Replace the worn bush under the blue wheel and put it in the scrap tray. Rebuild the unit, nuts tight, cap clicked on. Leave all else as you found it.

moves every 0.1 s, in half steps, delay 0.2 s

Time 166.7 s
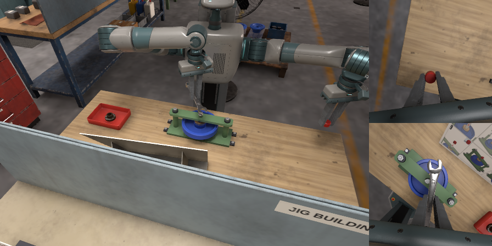C545 R514659447499600500408499461017e434600463 L636662408500600500401500489029e682626472

R534562512499472497500
R514556508499482497500
R503544503
R500532504500496500500
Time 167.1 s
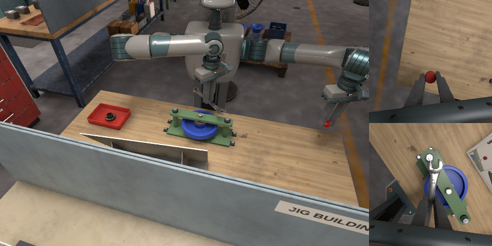C545 R525667450500600500418500442017e440605458 L636662408500600500401500489029e682626472

R499520502
hold
hold
hold
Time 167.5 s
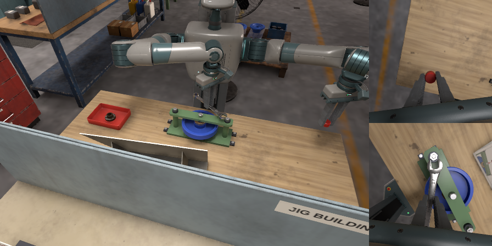C545 R525674451500600500421500439017e441610456 L636662408500600500401500489029e682626472

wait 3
R496498505 L497496503
R494498504 L495496502
hold
hold
